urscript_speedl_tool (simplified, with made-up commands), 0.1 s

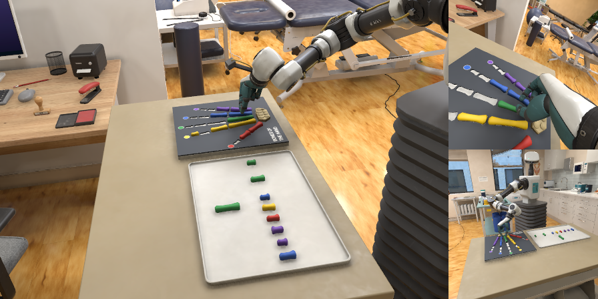R 25 602 1240, -26 97 -2, -10 -1 100, 2, tips 16 34 123, 17 57 123, 6 43 72, -10 40 63, -21 39 57. Base. Camera 1458, -3 52 85, 100 6 0

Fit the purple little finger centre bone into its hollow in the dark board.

speedl(in_tool([0.034, -0.201, -0.001, 0.28, -0.01, -1.15]), a=5)
rq_move(227)
set_thumb([0.000, 0.000, 0.000])
set_index([0.000, 0.000, 0.000])
set_middle([0.000, 0.000, 0.000])
set_ring([0.000, 0.000, 0.000])
set_little([0.000, 0.000, 0.000])
set_base([0.000, 0.000, 0.00])
